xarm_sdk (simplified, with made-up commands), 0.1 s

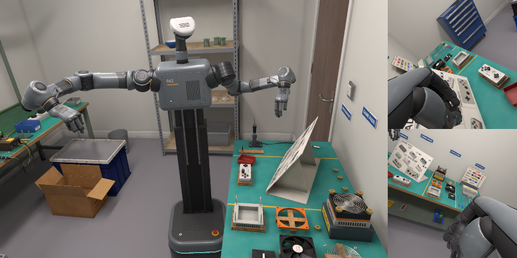R 501 -418 435, -12 15 -98, 43 90 8, 0, tips 24 44 80, 24 48 124, 6 44 75, -13 40 67. L 119 502 294, 5 -1 -100, -94 32 -5, 8, tips 17 -34 123, 25 -59 124, 6 -59 124, -14 -43 57. Base. Camera 1527 119 910, -90 -5 -44, -2 100 -8
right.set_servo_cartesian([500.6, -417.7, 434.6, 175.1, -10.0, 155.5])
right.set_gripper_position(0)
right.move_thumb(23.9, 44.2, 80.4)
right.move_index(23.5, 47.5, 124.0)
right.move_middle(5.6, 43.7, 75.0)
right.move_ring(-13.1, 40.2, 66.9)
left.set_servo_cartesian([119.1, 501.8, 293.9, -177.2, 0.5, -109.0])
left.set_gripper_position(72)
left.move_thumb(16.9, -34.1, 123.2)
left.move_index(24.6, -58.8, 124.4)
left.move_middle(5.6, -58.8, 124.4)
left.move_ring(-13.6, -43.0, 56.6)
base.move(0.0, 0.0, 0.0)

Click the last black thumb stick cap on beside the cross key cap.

right.set_servo_cartesian([500.6, -417.7, 434.6, 175.1, -10.1, 155.5])
right.move_thumb(23.1, 43.6, 80.3)
right.move_index(23.8, 46.7, 123.9)
right.move_middle(5.6, 44.0, 75.8)
right.move_ring(-13.0, 40.2, 66.8)
left.set_servo_cartesian([152.4, 458.7, 306.8, -176.8, 0.0, -118.4])
left.set_gripper_position(0)
left.move_thumb(17.9, -43.1, 120.5)
left.move_index(24.6, -53.7, 122.6)
left.move_middle(5.6, -54.1, 122.5)
left.move_ring(-13.5, -43.1, 56.6)
